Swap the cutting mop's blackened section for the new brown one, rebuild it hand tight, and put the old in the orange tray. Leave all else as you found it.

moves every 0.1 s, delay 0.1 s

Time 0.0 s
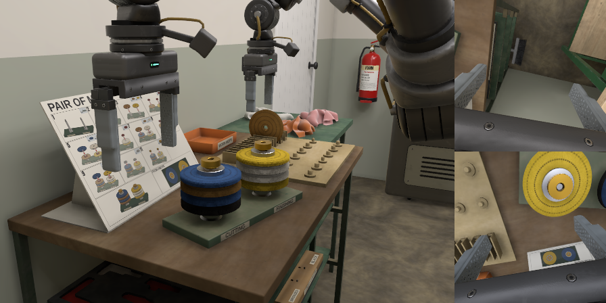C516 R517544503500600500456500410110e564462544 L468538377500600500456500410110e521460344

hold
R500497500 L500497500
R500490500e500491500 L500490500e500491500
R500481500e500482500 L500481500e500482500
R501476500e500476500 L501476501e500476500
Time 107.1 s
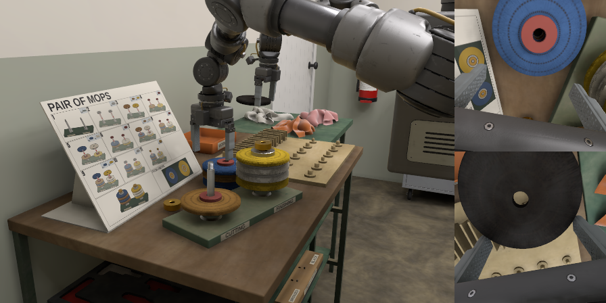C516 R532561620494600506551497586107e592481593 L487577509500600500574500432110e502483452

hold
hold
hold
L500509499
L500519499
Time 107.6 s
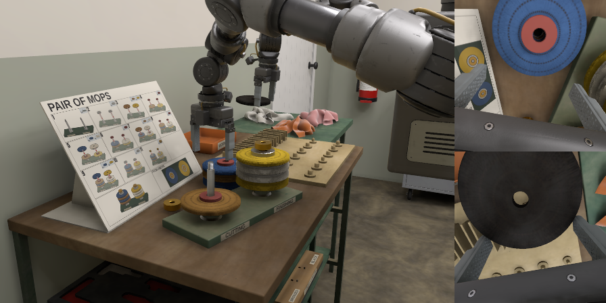C516 R532562620494600506551497586107e592481593 L487577509500600500574500432110e502483452

L500527499e494522503
L500527500e494524503
L503520503e497520504
L505510505e501512506
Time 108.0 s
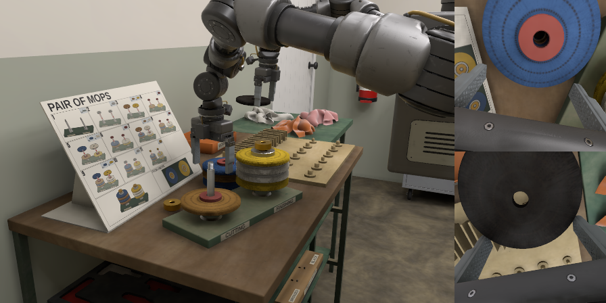C516 R532562620494600506551497586107e592481593 L487587509501600500574500433110e500490453

L505503505
hold
hold
hold
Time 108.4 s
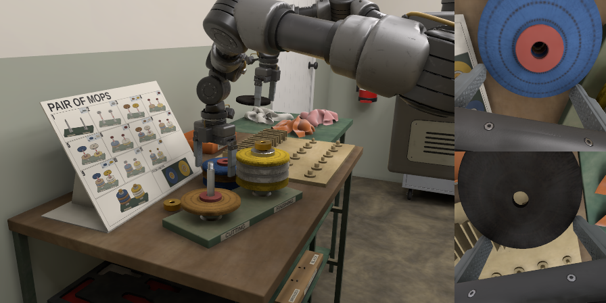C516 R532562620494600506551498586107e592481593 L488589511500600500574500432110e500493454

L500500499500500500460
L500499500500500500460
L500499500500500500460
L500499500500500500490
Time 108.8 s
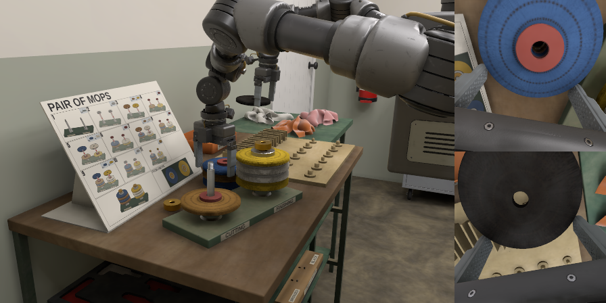C516 R532562620494600506551497586107e592481593 L488589511500600500574500432107e500493454

L500495499500500500490
L500485499500500500490
L500482500
L501488500
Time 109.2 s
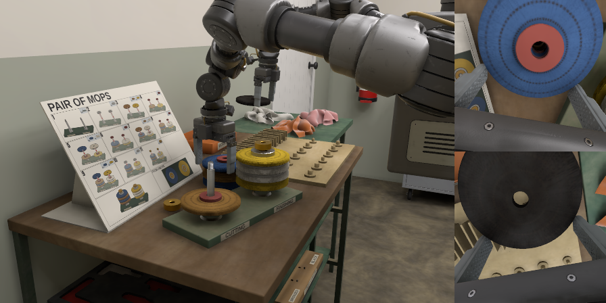C516 R532562620494600506551497586107e592481593 L488585510500600500574500432107e500491454

hold
hold
hold
hold
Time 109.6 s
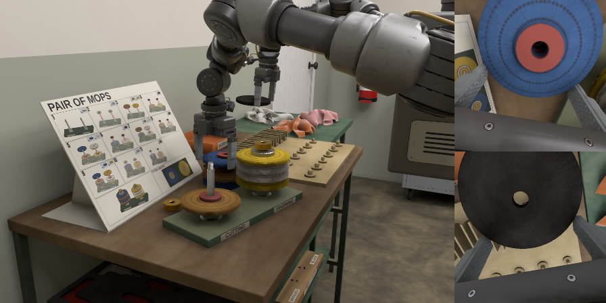C516 R532562620494600506551497586107e592481593 L488584511500600500574500432107e501490454

hold
L500488500500495500500
L500475500500488500500
L500460499500481500500
L501453496500477500500
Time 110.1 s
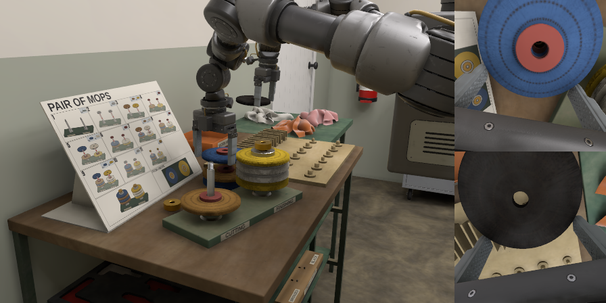C516 R532562620494600506551497586107e592481593 L488579511500600500579500438107e501487453

L502451487500471500500
L504458475500468500500e493471472
L505472460500467500500e485474459
L506487450500470499500e479484451
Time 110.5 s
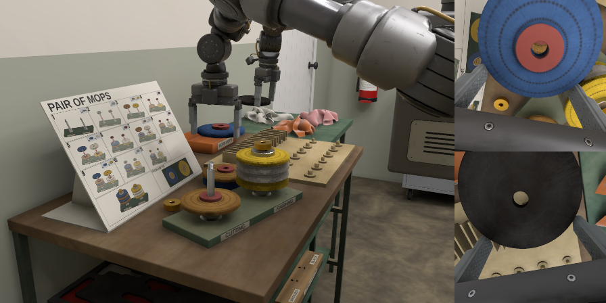C516 R532562620494600506551498586107e592481593 L489561506500600500596501472107e500476446

L507497445500472499500e478489448
L507500444500473499500e482489448
L508501444500474499500e485492448
L508501444500474499500
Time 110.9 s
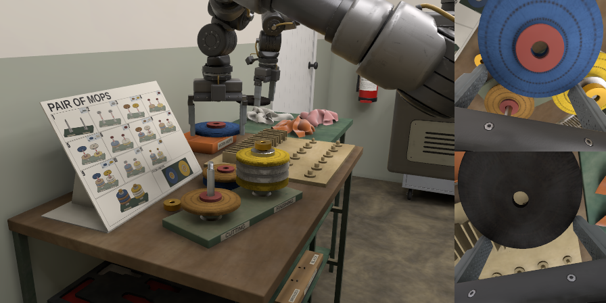C516 R531561620494600506551497586107e592481593 L491558486500600501599500511107e492470426

L508501445500474500500
L507501444499473500500
L507502445499472499500
L507503449500472499500
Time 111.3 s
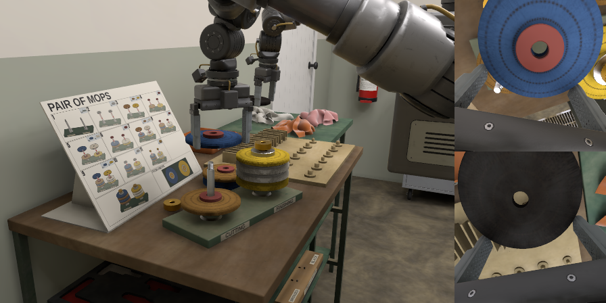C516 R532562620494600506551498586107e592481593 L494559464499600500589500546107e487470405

L506507458500477499500
L505509471499484500500
L503507485499492500500
L501503495
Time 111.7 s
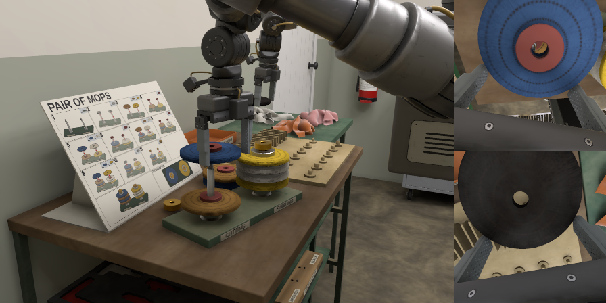C516 R532561620494600506551497586107e592481593 L496561447500600500570500572107e485473389

hold
hold
hold
L500501500
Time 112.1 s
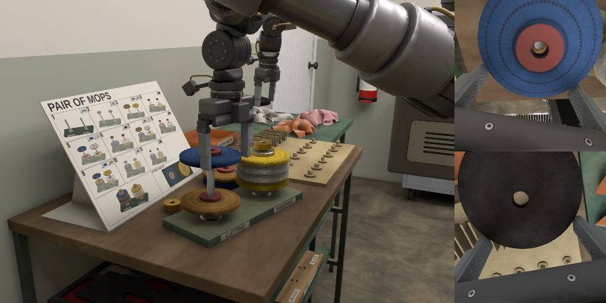C516 R532562620494600506551498586107e592481593 L496562445500600500568500573107e485473388

L500504500e500499501
L500509500
L500512500
L501511500
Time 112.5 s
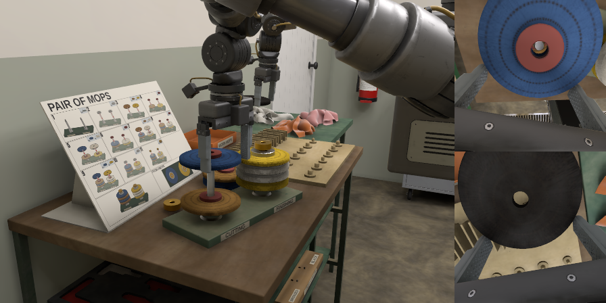C516 R532562620494600506551497586107e592481593 L496563445500600500568500573107e485474389

L500508500
L500506500
L500506500
hold
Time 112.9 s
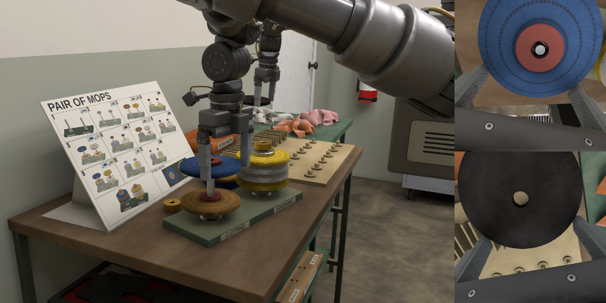C516 R532562620494600506551497586107e592481593 L496567445500600500568500573107e483476390

hold
hold
L501510500
L501521500
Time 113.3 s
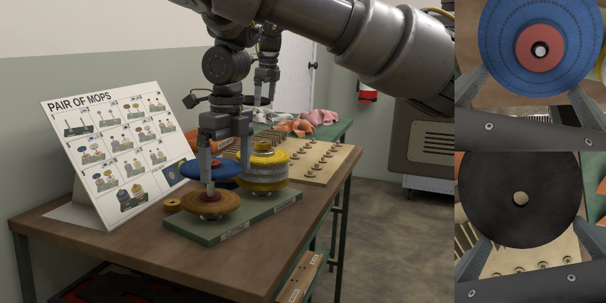C516 R532562620494600506551497586107e592481593 L496568445500600500568500573107e483477390

L500529499500499500500
L499528500
L500521499
L501513500
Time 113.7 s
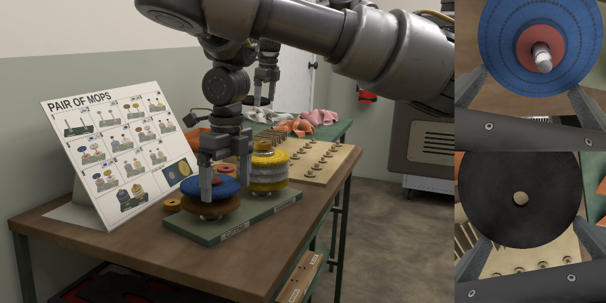C516 R532562620494600506551497586107e592481593 L496578445500600500567500574107e481484392

L500505500
hold
hold
hold
L501500500500500500514
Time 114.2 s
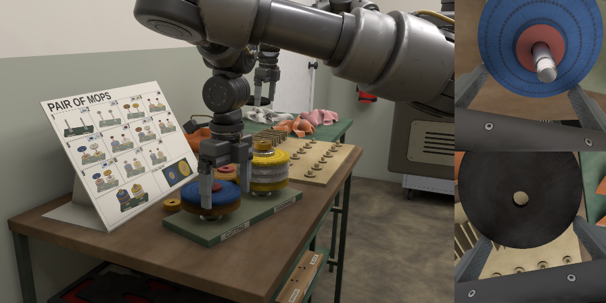C516 R532562620494600506551497586107e592481593 L496582445500600500567500574107e480487393

hold
L502500498
L505499495
L505494495500503500500
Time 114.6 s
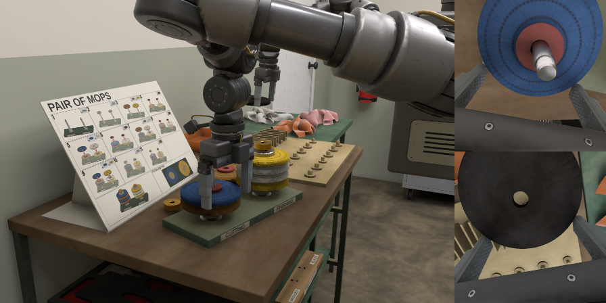C516 R532562620494600506551497586107e592481593 L496582445500600500567500574110e480487393

L503484497500508500500e505485496
L493479506500515500500e506481501
L479483519500522500500
L467492530500526500500
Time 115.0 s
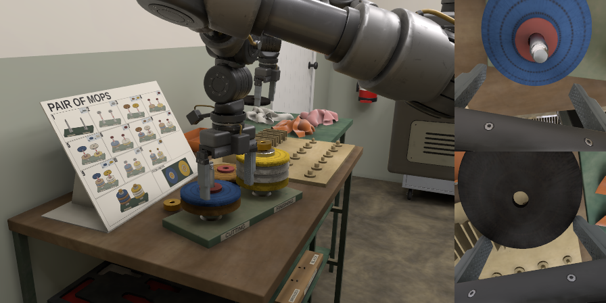C516 R532561620494600506551497586107e592481593 L496576446500600500577500564110e481483391

L460499535500527500500
L459502537500527500500
L461503540500528500500
L469503543500529500500e506500546
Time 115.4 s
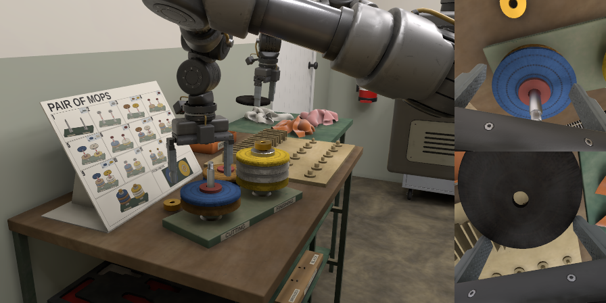C516 R532562620494600506551497586107e592481593 L480575460501600500595500531110e481482401

L478503549501531501500
L489503553501532501500
L501504554501532501500
L512503553500530501500
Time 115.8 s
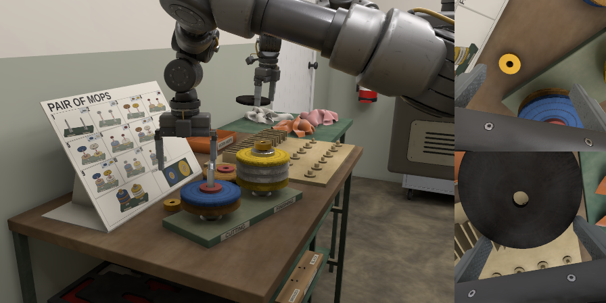C516 R532562620494600506551497586107e592481593 L473576479501600500599499489110e485483420

L520503551500528501500
L525503549500526500500
L526503547501525500500
L522506539501523500500
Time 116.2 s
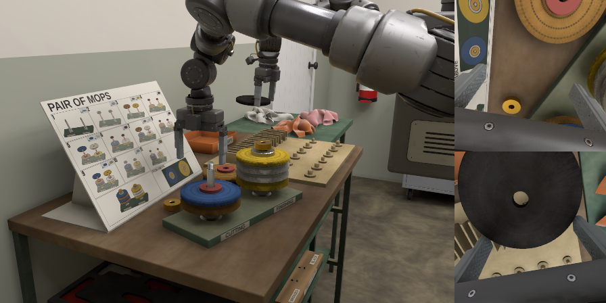C516 R532562620494600506551497586107e592481593 L481578499501600499588499453110e493484441

L515513526501520501500
R500499499 L508514514500514500500
hold
L500502501
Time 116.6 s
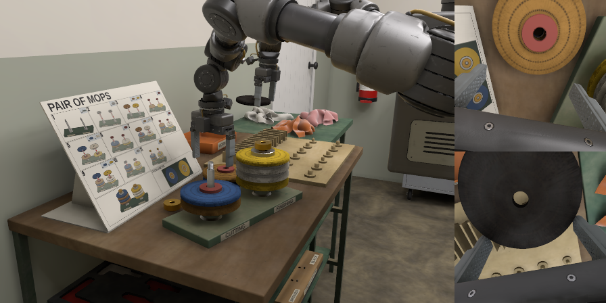C516 R532562620494600506551498586107e592481593 L487582509500600499574499433110e500487452

hold
hold
L500509500
L500519500
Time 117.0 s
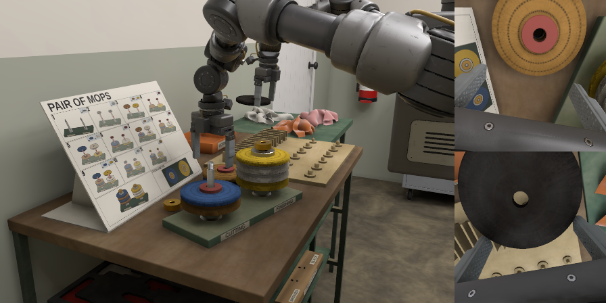C516 R532561620494600506551497586107e592481593 L487582509500600500574500433110e501488452

L500527499
L500526500
L503519503e498518503
L506510506e500512503
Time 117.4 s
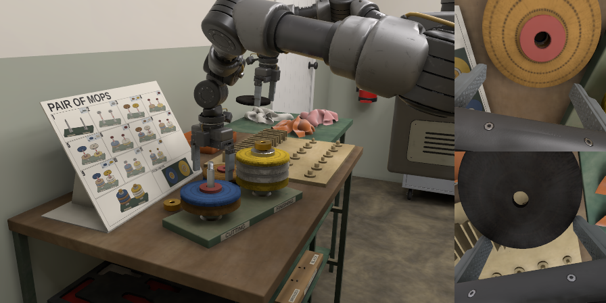C516 R532562620494600506551497586107e592481593 L487592509500600499574499433110e500494454

Le500508502
hold
L500500500
hold
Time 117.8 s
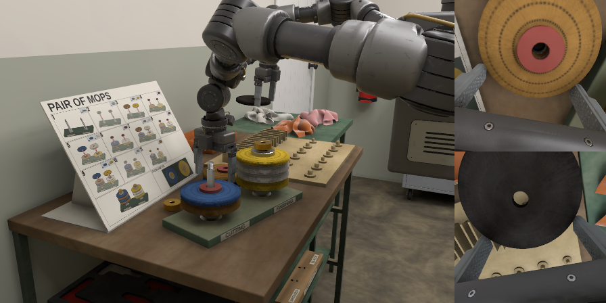C516 R532562620494600506551498586107e592481593 L488594511500600500574500433110e500498455

L500500500500500500460
L500499500500500500460
L500499500500500500460
L500500499500500500490
